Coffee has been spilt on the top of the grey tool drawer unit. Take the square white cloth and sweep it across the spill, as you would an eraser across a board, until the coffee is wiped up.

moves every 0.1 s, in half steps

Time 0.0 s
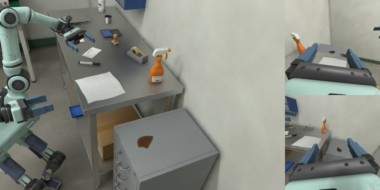C541 R424668421583507555554468422094e306635390 L441663526570507429430522432094e353629518

hold
L504506498500496502500
L508514496500492508500
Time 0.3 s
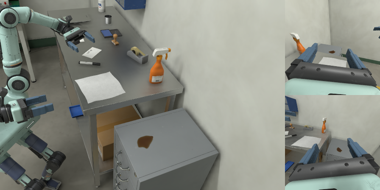C541 R424668421583507555554468422094e306635390 L441663526570507429430522432094e353629517

L514524494502484514500
L518534492502476520500
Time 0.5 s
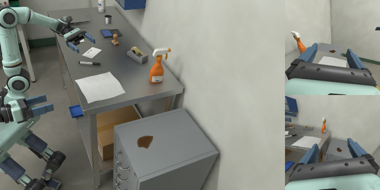C541 R424668421583507555554468422094e306635390 L442665526572509432431520430094e352629517

L522542490502470524500
L526548488502466528500
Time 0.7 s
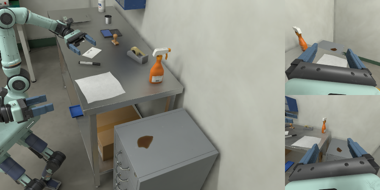C541 R424668421583507555554468422094e306635390 L444668525577514437436516425094e350628514

L526552488502464530500
L526554488504462532500
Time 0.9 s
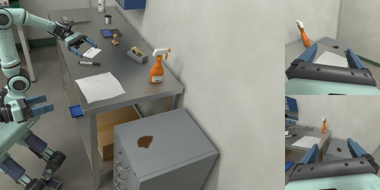C541 R424668421583507555554468422094e306635390 L446671524581520444442512420094e348628511

L524554488504462532500
L524554490504462532500
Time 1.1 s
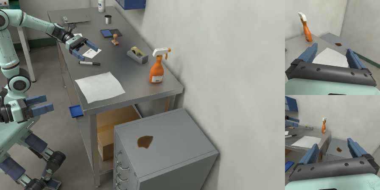C541 R424668421583507555554468422094e306635390 L448676523584528453449508414094e346628508

L522554492502462530500
L522554492502460530500
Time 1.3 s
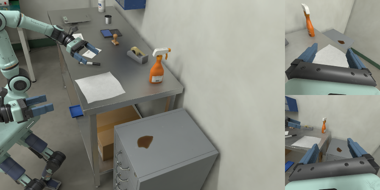C541 R424668421583507555554468422094e306635390 L450680522585535462458505410094e345628505

L520554492504460532500
L518552492504462532500
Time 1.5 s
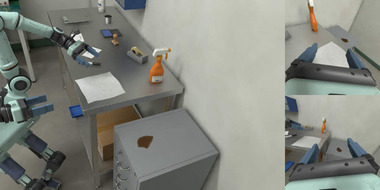C541 R424668421583507555554468422094e306635390 L452684522586542471467502406094e344628501

L522564486504464530500
L530582480502468526500
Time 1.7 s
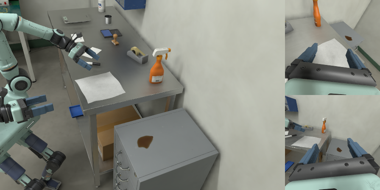C541 R424668421583507555554468422094e306635390 L453688521584550480476501403094e345628498

L536596474502474520500e548496510
L536602472502478518500
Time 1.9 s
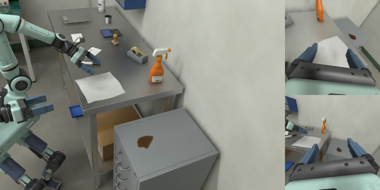C541 R424668421583507555554468422094e306635390 L456695519582555487484500401094e348627498

L530594476502482514500
L522578480500486514500
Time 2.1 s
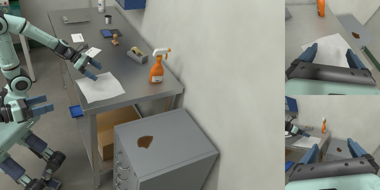C541 R424668421583507555554468422094e306635390 L459703517581558491489500401094e352627500

L514556486500490510500
hold
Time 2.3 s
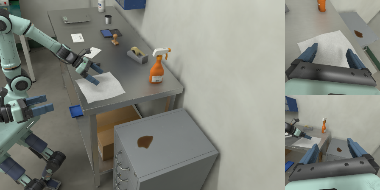C541 R424668421583507555554468422094e306635390 L460708516579561494493500400094e356627502

hold
hold
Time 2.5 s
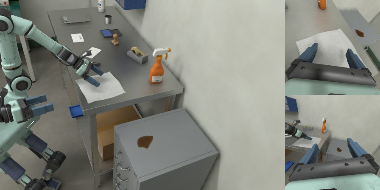C541 R424668421583507555554468422094e306635390 L461710515578562495494500400094e358627502

hold
hold
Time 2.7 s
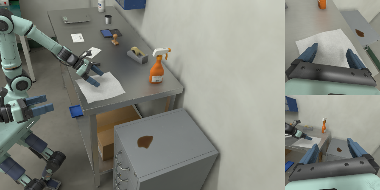C541 R424668421583507555554468422094e306635390 L460710515578562495494500400094e358627502

hold
L500508500
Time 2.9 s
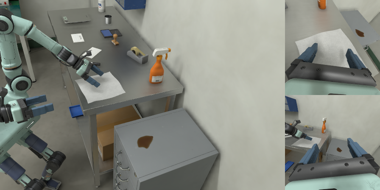C541 R424668421583507555554468422094e306635390 L461710515578562495494500400094e358627502

L500518500
L500524500
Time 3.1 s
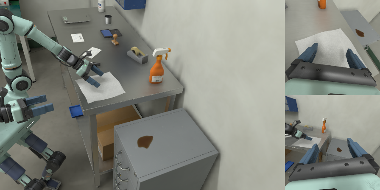C541 R424668421583507555554468422094e306635390 L460711515578562495494500400094e359627501

L500518500500500498500
L500508500
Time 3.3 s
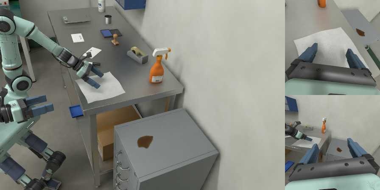C541 R424668421583507555554468422094e306635390 L461712515579562495494500400094e360627501

L500500500
L500500500
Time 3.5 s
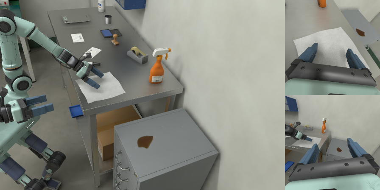C541 R424668421583507555554468422094e306635390 L461713515579561495494500400094e361627500

L500502500
L500504500
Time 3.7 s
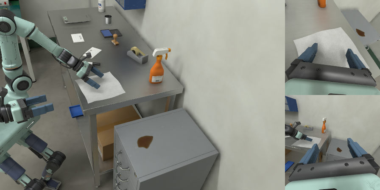C541 R424668421583507555554468422094e306635390 L461713515579561495494500400094e361627500

hold
L500504500
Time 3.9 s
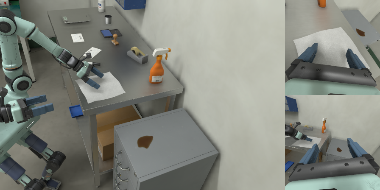C541 R424668421583507555554468422094e306635390 L461713515579561495494500400094e361627500

L500504500
hold
